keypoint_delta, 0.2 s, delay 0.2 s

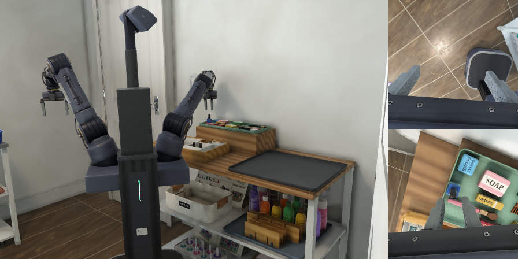R 92 325 2183, 3 99 12, 96 0 -27, 28. L -788 277 1818, 0 100 0, 98 0 19, 110. Base. Camera 552, 0 21 98, 100 2 0

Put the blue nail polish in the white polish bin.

R501498505501499503501499503 L500500499 B500500500
